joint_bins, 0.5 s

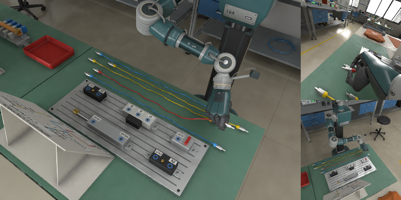R joints 79 15 -102 106 28 -65 110, 500 172 68, 6 36 -93, 99 9 10, 2, tips 18 34 106, 18 57 108, 7 44 62, -10 42 56, -22 42 51. Torso joints 668. Base. Camera 1082 217 782, -56 -35 -75, -56 83 3

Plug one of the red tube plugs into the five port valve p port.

173 142 102 145 134 126 59 0 129 127 129 128 129 129 128 128 128 128 129 128 128 128 128 128 128 128 128
